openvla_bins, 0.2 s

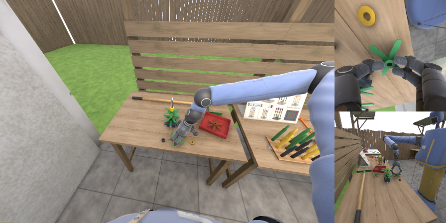R 66 177 755, -28 63 72, -56 50 -66, 19, tips 0 -25 159, 15 17 160, -15 15 161. Base. Head 1 43. Camera 690, 0 -73 -69

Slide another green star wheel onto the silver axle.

128 103 105 128 133 133 6 128 130 127 128 127 128 128 127 127 128 128 128 128 128
